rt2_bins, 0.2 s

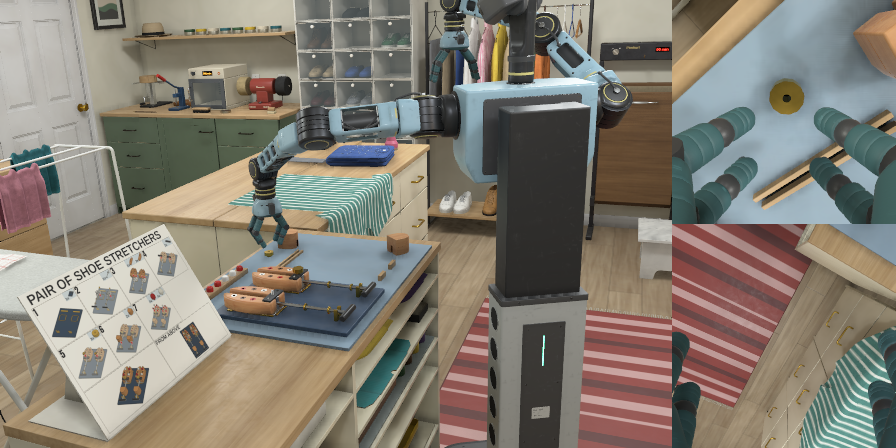R 472 63 1375, 0 0 -100, 0 100 0, 112, tips 19 -66 131, 19 66 131, -19 66 131, -19 -66 131. L 315 659 947, 0 0 -100, 39 -92 0, 35, tips 19 26 131, 19 -25 131, -19 -26 131, -19 25 131. Base. Camera -1601 587 1605, 95 -6 -31, -8 -100 -5

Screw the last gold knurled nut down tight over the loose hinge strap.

0 128 128 128 128 128 128 0 128 128 128 128 128 128 128 128 128 128 128 128 128 128 115 128 128 128 176 128 128 128 128 128 128 128 128 128 128 128 128 128 128 128
